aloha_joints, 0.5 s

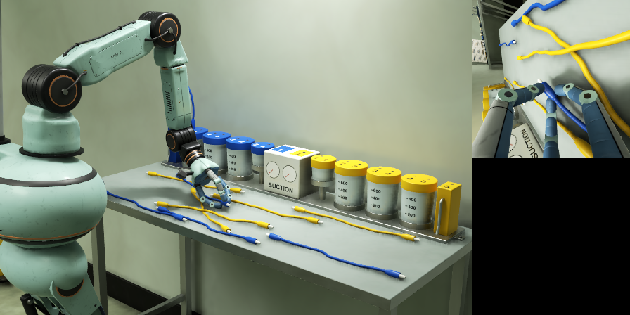R joints 5 59 110 -83 52 13, 394 -233 23, -9 -79 -61, 42 53 -74, 18, tips 0 -21 147, 13 7 147, -13 8 147. Torso joints 315. Base. Camera -973 -1488 676, 72 64 -27, 66 -75 0
[0.083, 1.028, 1.925, -1.456, 0.914, 0.229, 0.13, 0.000, -0.021, 0.147, 0.013, 0.007, 0.147, -0.013, 0.008, 0.147, 0.315, 0.000, 0.000, 0.000]

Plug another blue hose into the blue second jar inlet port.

[0.060, 1.038, 2.032, -1.706, 0.991, 0.699, 0.12, 0.000, 0.002, 0.133, -0.021, -0.012, 0.121, 0.019, -0.011, 0.122, 0.315, 0.000, 0.000, 0.000]
